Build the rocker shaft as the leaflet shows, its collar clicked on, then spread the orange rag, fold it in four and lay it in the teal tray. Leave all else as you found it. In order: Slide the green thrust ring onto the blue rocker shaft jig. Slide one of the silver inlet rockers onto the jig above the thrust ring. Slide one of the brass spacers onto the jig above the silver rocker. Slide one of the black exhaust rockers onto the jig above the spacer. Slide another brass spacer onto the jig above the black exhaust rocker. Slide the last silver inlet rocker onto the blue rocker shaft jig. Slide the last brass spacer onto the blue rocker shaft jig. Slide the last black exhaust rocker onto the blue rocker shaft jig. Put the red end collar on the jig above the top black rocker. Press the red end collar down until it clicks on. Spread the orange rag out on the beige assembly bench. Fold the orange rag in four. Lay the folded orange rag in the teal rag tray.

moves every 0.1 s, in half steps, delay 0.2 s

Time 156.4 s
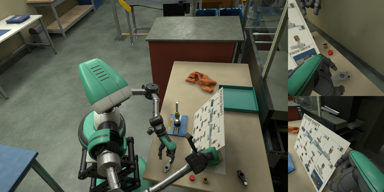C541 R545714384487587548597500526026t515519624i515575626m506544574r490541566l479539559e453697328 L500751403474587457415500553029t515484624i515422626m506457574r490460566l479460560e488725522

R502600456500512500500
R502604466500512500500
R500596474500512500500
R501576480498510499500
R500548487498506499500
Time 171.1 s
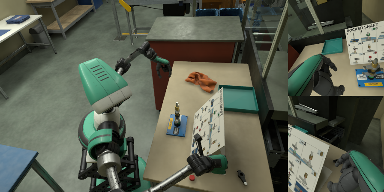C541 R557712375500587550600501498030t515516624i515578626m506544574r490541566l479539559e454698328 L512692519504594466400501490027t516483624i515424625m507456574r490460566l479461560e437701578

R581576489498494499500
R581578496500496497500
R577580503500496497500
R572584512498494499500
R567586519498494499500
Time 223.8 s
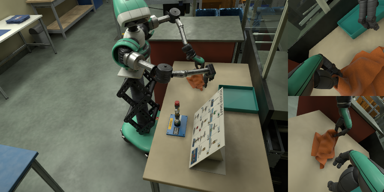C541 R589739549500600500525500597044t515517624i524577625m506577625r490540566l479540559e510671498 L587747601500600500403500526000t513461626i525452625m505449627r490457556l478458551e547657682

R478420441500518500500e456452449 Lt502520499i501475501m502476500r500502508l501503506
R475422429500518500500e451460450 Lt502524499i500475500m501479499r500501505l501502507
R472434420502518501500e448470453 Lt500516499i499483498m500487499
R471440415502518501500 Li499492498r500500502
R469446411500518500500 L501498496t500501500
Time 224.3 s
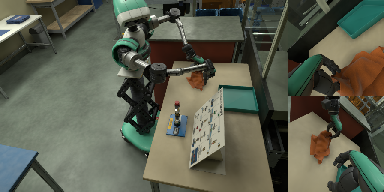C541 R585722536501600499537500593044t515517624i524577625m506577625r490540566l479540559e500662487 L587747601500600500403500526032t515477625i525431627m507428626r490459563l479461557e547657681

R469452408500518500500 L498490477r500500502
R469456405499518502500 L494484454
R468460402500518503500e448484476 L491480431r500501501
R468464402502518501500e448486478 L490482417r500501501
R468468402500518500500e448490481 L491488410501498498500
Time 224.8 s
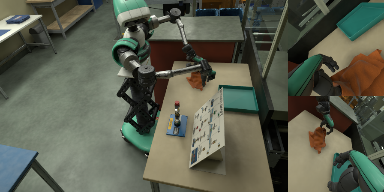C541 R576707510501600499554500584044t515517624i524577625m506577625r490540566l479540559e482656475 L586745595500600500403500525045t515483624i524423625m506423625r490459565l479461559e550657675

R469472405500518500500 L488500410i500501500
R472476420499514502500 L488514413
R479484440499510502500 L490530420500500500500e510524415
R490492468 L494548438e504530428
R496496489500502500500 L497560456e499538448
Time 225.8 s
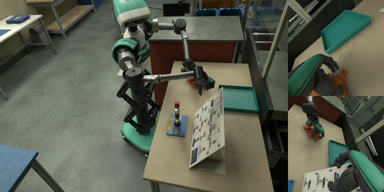C541 R567699484500600500567500574044t515517624i524577625m506577625r490540566l479540559e470655471 L583757563500600501403500525044t515483624i524424625m506423625r490460566l479461559e554667645

L500508500
hold
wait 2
Lt502499500
R503500500
Lt502499500
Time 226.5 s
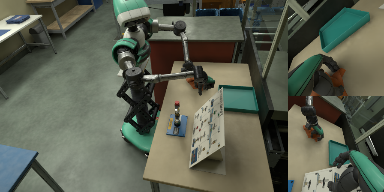C541 R567699484500600500567500574044t515517624i524577625m506577625r490540566l479540559e470655471 L583761563500600500403500525044t514483624i524424625m506423625r490460566l479461559e553670644

Lt502499501
hold
Lt503499501
hold
L500502500t501494500i500504500m500505500
L498494499
L500492497i500504500m500505500
Lt500495499i500504500m500505500
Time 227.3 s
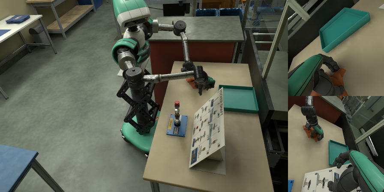C541 R567699484500600500567500574044t515517624i524577625m506577625r490540566l479540559e471655471 L583761563500600500403500525042t514482625i524425625m506425625r490460566l479461559e554670644

Lt500495499
Lt500496500i500504500m500505500
L500498500t500497500i500504500m500505500
Lt500497500m500505500
L500502500t500496500i500504500m500505500
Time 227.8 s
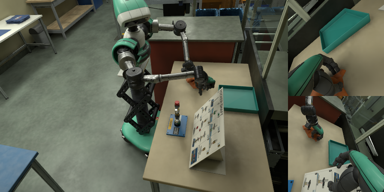C541 R567699484500600500567500574044t515517624i524577625m506577625r490540566l479540559e471655471 L583760563500600500403500525027t515474624i524431625m506433625r490460566l479461559e554669644

L500510500m500505500
L499514502t500496500i500504500m500505500
Lt500496500i500504500m500505500
Lt500496500i500504500m500505500
Lt500496500i500504500m500505500
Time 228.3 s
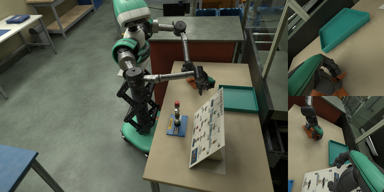C541 R567699484500600500567500574044t515517624i524577625m506577625r490540566l479540559e471655471 L583761562500600500403500525014t515469624i524438625m506441625r490460566l479461559e553670644

Lt500495500i500504500m500506500
Lt500494500i500504500m500506499
Lt500499499i500504500m500507499
Lt500499499i500504500m500503499
Li500505500
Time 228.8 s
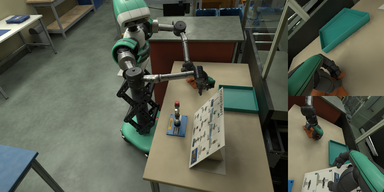C541 R567699484500600500567500574044t515517624i524577625m506577625r490540566l479540559e471655471 L583761562500600500403500525007t515467625i524444625m507446627r490460566l479461559e553670644

Li500505500
L498490499i500506499
L495464496t500495499i499503499m499504498e503476503
L496432492500502497500t501489497i498504498m499507497r500500499l500500499e505456507
L493406489t502483495i498505497m499508496r500500497l501500497e504446511
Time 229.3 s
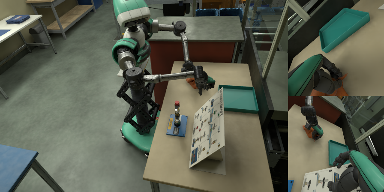C541 R567699484500600500567500574044t515517624i524577625m506577625r490540566l479540559e471655471 L583760562500600500403500525004t515467625i524450626m507448626r490460566l479461559e553670644

L491394485498504496500t502482494i498508497m499508496e503446513
L490390484498508493500r500500497l501499497e500442516
L490394481498510493500m499509496r500500497e498446509
L489392478498512493500t502482494r500500497l500500498e495444509
L489394478499512492500r500500497l500500498e495450509
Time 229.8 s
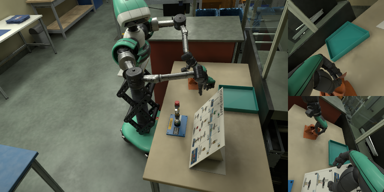C541 R567699484500600500567500574044t515517624i524577625m506577625r490540566l479540559e471655471 L581737559504600499404504528000t515465624i525450625m506450625r490460563l479461556e554657647

L488392477498510490500i497509496l500500498e492450507
L485396475496510492500t502481493m500509495r500499497l500499498e492456501
L486396473496512492500e489452501
L486396473496512492500l500499499
L484396472496510492500m497509495r499499499l500499499
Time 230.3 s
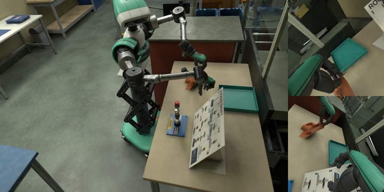C541 R567699484500600500567500574044t515517624i524577625m506577625r490540566l479540559e471655471 L578706552512599495408513538000t516465624i525450625m508450626r490459558l479460552e552641649

L484396469496510492500
L484398466496510492500r500499499l500499499e483456489
L484398466495510491500r500498499
L482398465495512491500
L481400464495512493500
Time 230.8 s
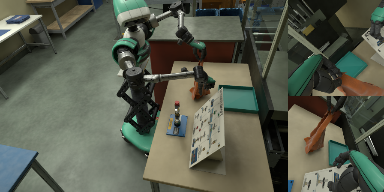C541 R567699484500600500567500574044t515517624i524577625m506577625r490540566l479540559e471655471 L574682545519598491413521545000t515465624i525450625m506450626r490458556l478458551e549632647

L480402461495510493500e480464476
L480402458493510492500e479464472
R500500500 L477404455495512491500e478468470
L477418458493510492500e480474468
L481436464495508493500
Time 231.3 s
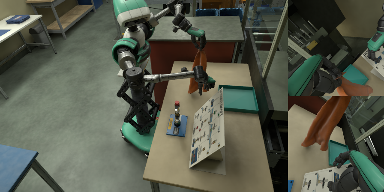C541 R567699484500600500567500574044t515517624i524577625m506577625r490540566l479540559e471655471 L570655535524596484420529552000t515465624i525450625m506450626r490457556l478458551e544623641

L489458476
L496482489498502499500
hold
hold
hold
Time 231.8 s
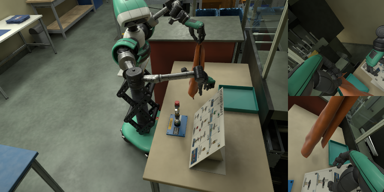C541 R567699484500600500567500574044t515517624i524577625m506577625r490540566l479540559e471655471 L566641527527594480425534556000t515465624i525450625m506450626r490457556l478458551e540619635

hold
hold
hold
hold
hold
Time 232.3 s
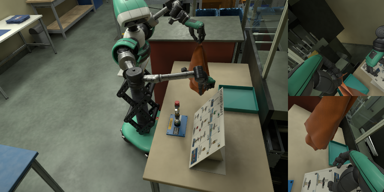C541 R567699484500600500567500574044t515517624i524577625m506577625r490540566l479540559e471655471 L566641527527594480425534556000t515465624i525450625m506450626r490457556l478458551e541619635

hold
hold
hold
hold
hold
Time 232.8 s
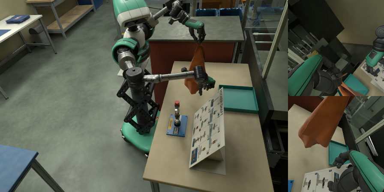C541 R567699484500600500567500574044t515517624i524577625m506577625r490540566l479540559e471655471 L566641527527594480425534556000t515465624i525450625m506450626r490457556l478458551e541619635

hold
hold
hold
hold
hold
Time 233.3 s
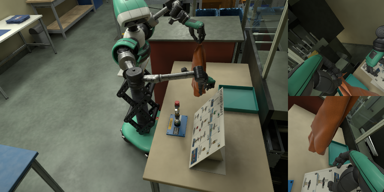C541 R567699484500600500567500574044t515517624i524577625m506577625r490540566l479540559e471655471 L566641527527594480425534556000t515465624i525450625m506450626r490457556l478458551e541619635

hold
hold
hold
hold
hold
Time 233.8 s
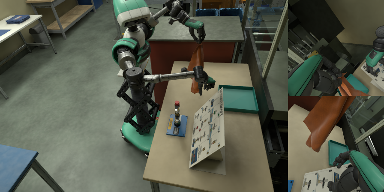C541 R567699484500600500567500574044t515517624i524577625m506577625r490540566l479540559e471655471 L566641527527594480425534556000t515465624i525450625m506450626r490457556l478458551e541619635

hold
hold
hold
hold
hold
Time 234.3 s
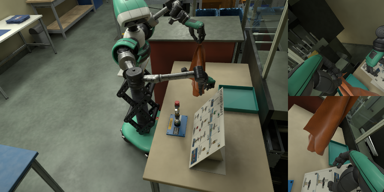C541 R567699484500600500567500574044t515517624i524577625m506577625r490540566l479540559e471655471 L566641527527594480425534556000t515465624i525450625m506450626r490457556l478458551e541619635

hold
hold
hold
hold
hold
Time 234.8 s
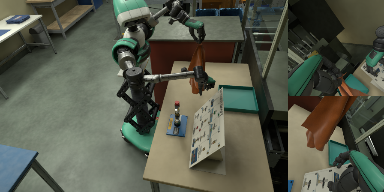C541 R567699484500600500567500574044t515517624i524577625m506577625r490540566l479540559e471655471 L566641527527594480425534556000t515465624i525450625m506450626r490457556l478458551e541619635

hold
hold
hold
hold
hold
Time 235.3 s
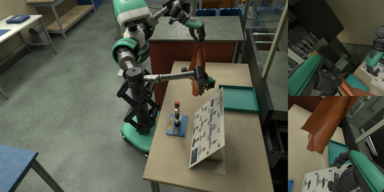C541 R567699484500600500567500574044t515517624i524577625m506577625r490540566l479540559e471655471 L566641527527594480425534556000t515465624i525450625m506450626r490457556l478458551e541619635

hold
hold
hold
hold
hold
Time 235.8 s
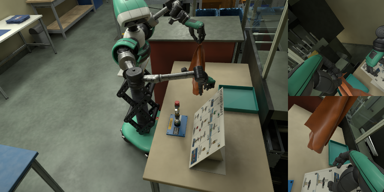C541 R567699484500600500567500574044t515517624i524577625m506577625r490540566l479540559e471655471 L566641527527594480425534556000t515465624i525450625m506450626r490457556l478458551e541619635

hold
hold
hold
hold
hold
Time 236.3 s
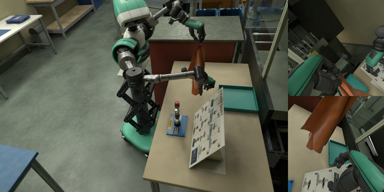C541 R567699484500600500567500574044t515517624i524577625m506577625r490540566l479540559e471655471 L566641527527594480425534556000t515465624i525450625m506450626r490457556l478458551e541619635

hold
hold
hold
hold
hold
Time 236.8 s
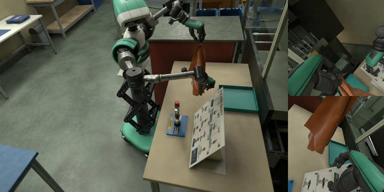C541 R567699484500600500567500574044t515517624i524577625m506577625r490540566l479540559e471655471 L566641527527594480425534556000t515465624i525450625m506450626r490457556l478458551e541619635

hold
hold
hold
hold
hold
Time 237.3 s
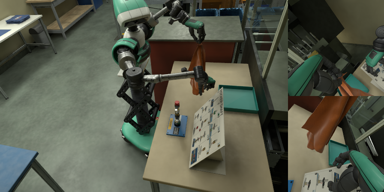C541 R567699484500600500567500574044t515517624i524577625m506577625r490540566l479540559e471655471 L566641527527594480425534556000t515465624i525450625m506450626r490457556l478458551e541619635

hold
hold
hold
hold
hold
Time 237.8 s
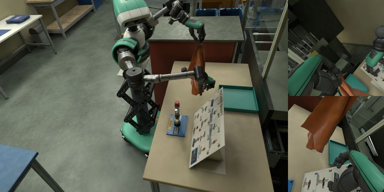C541 R567699484500600500567500574044t515517624i524577625m506577625r490540566l479540559e471655471 L566641527527594480425534556000t515465624i525450625m506450626r490457556l478458551e541619635

hold
hold
hold
hold
hold
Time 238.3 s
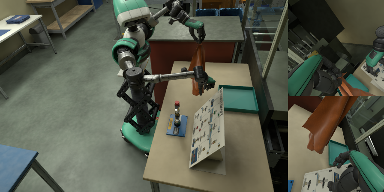C541 R567699484500600500567500574044t515517624i524577625m506577625r490540566l479540559e471655471 L566641527527594480425534556000t515465624i525450625m506450626r490457556l478458551e541619635

hold
hold
hold
hold
hold
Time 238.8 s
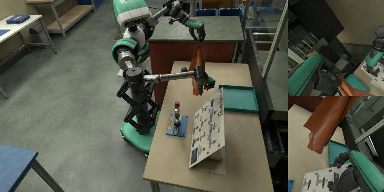C541 R567699484500600500567500574044t515517624i524577625m506577625r490540566l479540559e471655471 L566641527527594480425534556000t515465624i525450625m506450626r490457556l478458551e541619635

hold
hold
hold
hold
hold
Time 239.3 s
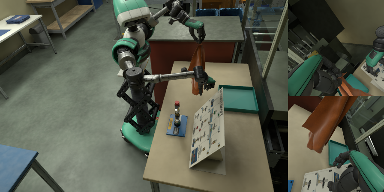C541 R567699484500600500567500574044t515517624i524577625m506577625r490540566l479540559e471655471 L566641527527594480425534556000t515465624i525450625m506450626r490457556l478458551e541619635

hold
hold
hold
hold
hold
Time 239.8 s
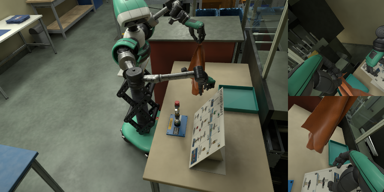C541 R567699484500600500567500574044t515517624i524577625m506577625r490540566l479540559e471655471 L566641527527594480425534556000t515465624i525450625m506450626r490457556l478458551e541619635

hold
hold
hold
hold
hold
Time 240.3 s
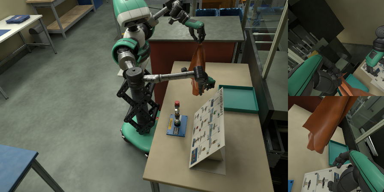C541 R567699484500600500567500574044t515517624i524577625m506577625r490540566l479540559e471655471 L566641527527594480425534556000t515465624i525450625m506450626r490457556l478458551e541619635

hold
L500530500
L503558505
L516568534502500501500
L533560568503498505500e521522566
L541548592505498507500e518520586
L543536599505498507500e512522590
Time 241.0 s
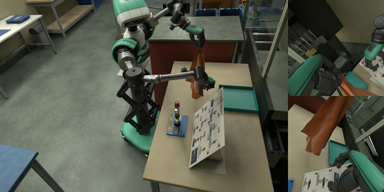C541 R567699483500600500567500574044t515517624i524577625m506577625r490540566l479540559e471655471 L568652531527594480424533556000t515465624i525450625m506450626r490457556l478458551e543622639

L543528599507498508500e508526589
L543530599505498509500e502528587
L544528598505500509500e495528586
R502500504 L546532596507500508500e490530582
R506504528500496500500 L541548590507498508500e490534569
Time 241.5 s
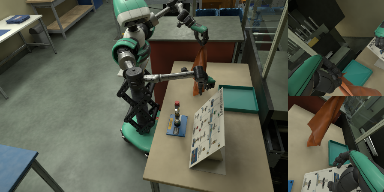C541 R567699484500600500567500574044t515517624i524577625m506577625r490540566l479540559e471655471 L579662557521597485421526556000t515465624i525450625m506450626r490457556l478458551e546629662

R514508555500492500500 L537562581505498507500
R519522578500488500500 L535574577505498507500
R523534589500484500500 L535578575505498507500
R524544591500484500500e538506513 L535580572505498507500
R524550591500484500500e543504517 L535578572505498504500
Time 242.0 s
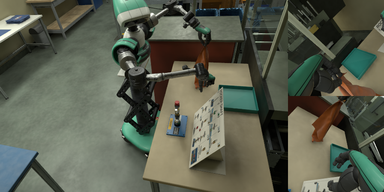C541 R570702496500600500562500579044t515517624i524577625m506577625r490540566l479540559e474656472 L590677579515598489419518556000t515465624i525450625m506450626r490457556l478458551e544639681

R522556587500484500500 L532578572505498504500
R520558586500484500500 L532578572503500505500
R520560586500484500500 L532580572503500505500
R523558586501484498500 L532580572503498505500e478526531
R522560584501484498500e550520533 L533580571503498505500e484520526
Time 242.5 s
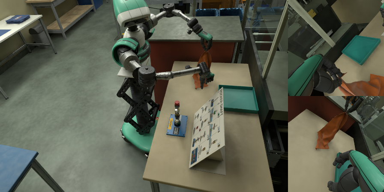C541 R577717520500600500549501587044t515517624i524577625m506577625r490540566l479540559e486659477 L598698598510599493418512556000t515465624i525450625m506450626r490457556l478458551e539649693

R522558584500484500500 L533580571503498505500
R522554587498484499500 L533580571503498505500
R522552590500484497500 L532582572503498505500
R524546591501484498500e556524558 L532582572505498504500
R524536591500484500500 L531580569505498504500
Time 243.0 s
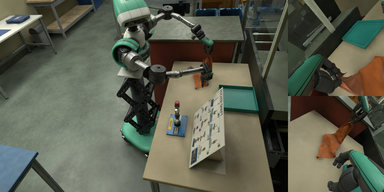C541 R583732543500600499536501593044t515517624i524577625m506577625r490540566l479540559e500665487 L607720617505600496417506555000t515465624i525450625m506450626r490457556l478458551e534656699

R521522579500488500500 L531576566503500505500
R513512560501492498500 L528570561502500504500
R506504531 L521552548e503510497
R501500511500498497500 L514532534
L509512518
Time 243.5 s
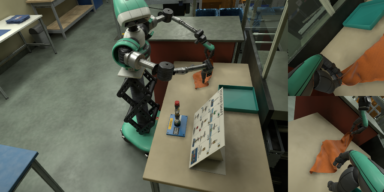C541 R588739563499600500525500597044t515517624i524577625m506577625r490540566l479540559e512671501 L615740635500600499416501555000t515465624i525450625m506450626r490457556l478458551e534662700

R498500499 L501506506
hold
hold
hold
hold
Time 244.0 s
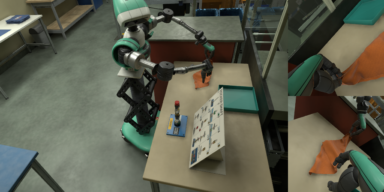C541 R588739563500600500525500597044t515517624i524577625m506577625r490540566l479540559e513671502 L616743638501600499416501555000t515465624i525450625m506450626r490457556l478458551e534663700

L500498500
L500498500502500501500
R497500500500508500500t500501500
R492504504500520500500t500506500i500497500m500497500r500500499l500500499
R488508506500530500500t500502500i500498500m500498500r501500500l500499500
R485510506500534500500t500503500i500498500m500498500e491476480
R483510505500536500500t500509498i500495499m500495499r500500498l500500499
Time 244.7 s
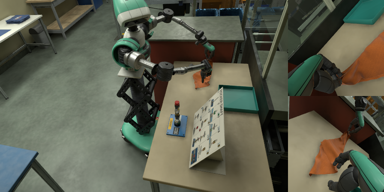C541 R587740564500600500534500594040t515521624i524575625m506575625r490540566l479540559e512670501 L616743638500600500416500555000t515465624i525450625m506450626r490457556l478458551e534663699

R485510506500538500500t500499500i500499500m500499500r499500500l501500500
R488510506500538500500t500497500l500500501
R488510506500536500500r500500501l500500501
R487510507500536500500
R485512506500536500500
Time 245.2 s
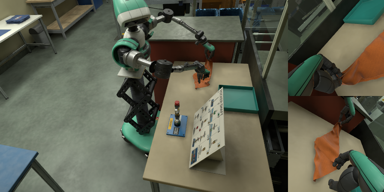C541 R583743565500600500563500578037t515521624i524573625m506573625r490540566l479539560e510663496 L616743638500600500416500555000t515465624i525450625m506450626r490457556l478458551e534663700

R485514506500536500500e503484505
R486514504500538500500e497512495
R489514504500538500500e497524495 L500500500
R490514502500538500500
R492512504498536499500
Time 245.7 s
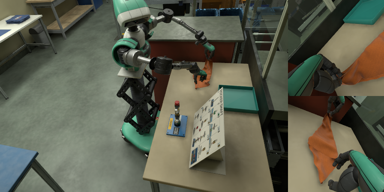C541 R579747567499600500584501554038t515521624i524573625m506573625r490540566l478539560e510657497 L616743638500600500416500555000t515465624i525450625m506450626r490457556l478458551e534663700

R491518505498536499500
R492518507500536500500
R492522504500536500500
R493528502500530500500
R493538502500518500500
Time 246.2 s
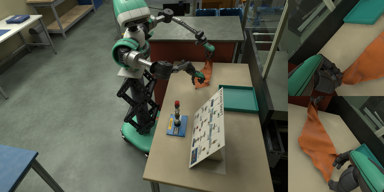C541 R577751568499600500597501523038t515521624i524573625m506573625r490540566l478539560e510665497 L616743638500600500416500555000t515465624i525450625m506450626r490457556l478458551e534663699

R496540502498510499500e504522511
R497538500e506518512
R500526500
R500512500
hold
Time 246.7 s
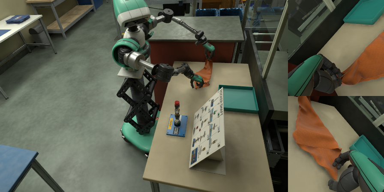C541 R576760568500600500599500510038t515521624i524573625m506573625r490540566l478539560e511672500 L616743638500600500416500555000t515465624i525450625m506450626r490457556l478458551e534663699

hold
R496510499t500502500i500499500m500498500
R496514499t500505500i500496500m500496500
R494514498500498503500
Rm500496500
